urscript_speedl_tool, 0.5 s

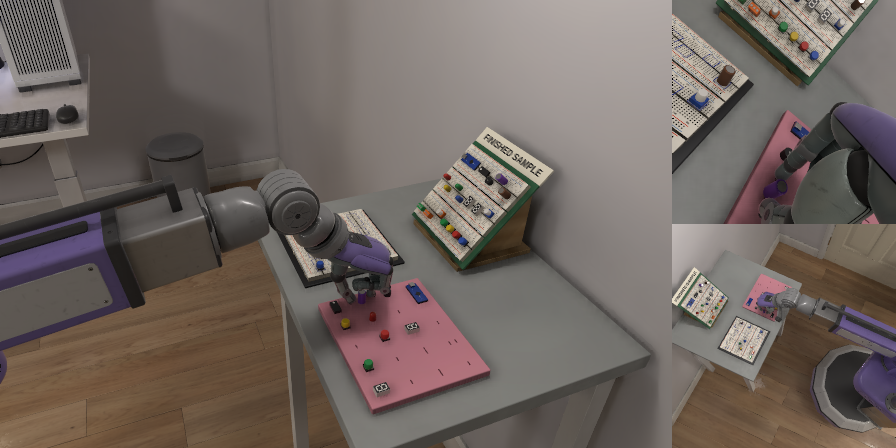R 36 549 625, 0 100 0, 93 0 36, 4, tips 15 31 122, 15 64 122, 7 36 86, -9 31 78, -19 32 70. Camera 1379, 0 56 83, 100 1 0

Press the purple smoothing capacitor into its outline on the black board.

speedl(in_tool([0.000, 0.000, 0.000, 0.00, 0.00, 0.00]), a=5)
rq_move(253)
set_thumb([0.000, 0.008, -0.001])
set_index([0.001, -0.008, -0.001])
set_middle([0.000, 0.000, 0.000])
set_ring([0.000, 0.000, 0.000])
set_little([0.000, 0.000, 0.000])
